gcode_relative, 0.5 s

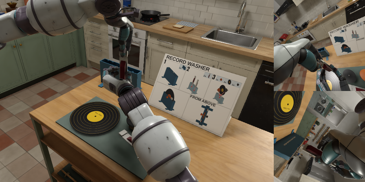R 736 272 271, 93 37 -1, -37 93 1, 35, tips 21 31 153, 30 85 155, 6 87 155. L 754 274 369, 0 0 -100, -93 -36 0, 5, tips 21 -43 153, 30 -68 155, 6 -69 155. Base. Camera 138 -236 698, 68 48 -55, 60 -80 5

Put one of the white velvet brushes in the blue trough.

T1 G91 G1 X-25.1 Y-10.7 Z0.1 A0.0 B0.0 C0.0 S35.1
T1 M100 (thumb) -0.2 0.9 0.3
T1 M100 (middle) 0.0 -1.9 -0.3
T2 G91 G1 X0.0 Y0.0 Z0.0 A0.0 B0.0 C0.0 S0.3
